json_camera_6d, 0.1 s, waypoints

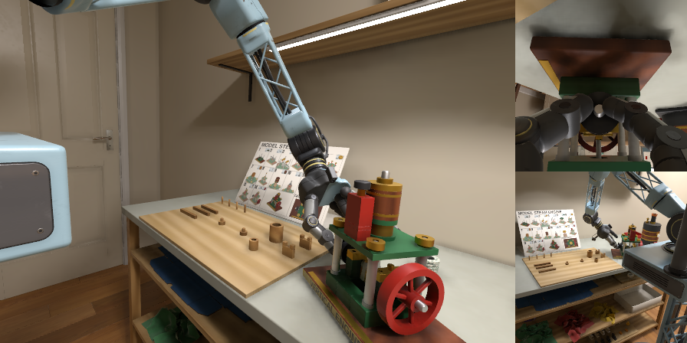R 176 149 529, 15 81 -57, 97 -2 24, 9, tips 0 -21 176, 30 113 166, 0 11 177, -30 113 166. Camera 1096, 5 -99 -15
{"arm": {"position": [0.176, 0.149, 0.529], "rotation": [-0.181, 0.588, 0.788, 0.971, -0.019, 0.237], "gripper": 0.009, "thumb": [0.000, -0.021, 0.176], "index": [0.030, 0.113, 0.166], "middle": [0.000, 0.011, 0.177], "ring": [-0.030, 0.113, 0.166]}}

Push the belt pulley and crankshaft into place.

{"arm": {"position": [0.178, 0.149, 0.528], "rotation": [-0.142, 0.587, 0.797, 0.971, -0.075, 0.228], "gripper": 0.000, "thumb": [0.000, -0.011, 0.172], "index": [0.030, 0.102, 0.173], "middle": [0.000, -0.005, 0.170], "ring": [-0.030, 0.103, 0.172]}}
